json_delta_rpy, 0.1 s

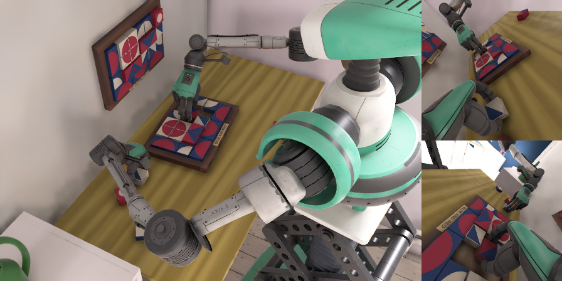R 553 -51 48, -3 3 -100, -28 96 4, 45, tips 14 16 125, 24 75 126, 6 76 125, -10 43 56, -22 42 51. L 518 234 27, 0 0 -100, -29 96 0, 41, tips 15 -17 125, 24 -73 125, 7 -73 126, -10 -40 66, -21 -39 59. Base. Camera -163 788 1045, 42 -56 -72, -79 -61 1

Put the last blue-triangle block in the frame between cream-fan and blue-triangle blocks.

{"right": {"position": {"x": -0.2, "y": 1.8, "z": 0.9}, "rotation": {"roll": 0.9, "pitch": 0.0, "yaw": 0.0}, "grip": 0.59, "thumb": {"thumb_x": 0.0, "thumb_y": 1.5, "thumb_z": 0.0}, "index": {"index_x": 0.0, "index_y": -1.0, "index_z": 0.0}, "little": {"little_x": 1.0, "little_y": -1.0, "little_z": 1.0}}, "left": {"grip": 0.27, "thumb": {"thumb_x": 0.0, "thumb_y": -5.9, "thumb_z": 0.1}, "middle": {"middle_x": 0.0, "middle_y": 1.9, "middle_z": -0.8}, "ring": {"ring_x": 0.1, "ring_y": 0.2, "ring_z": -1.1}}}
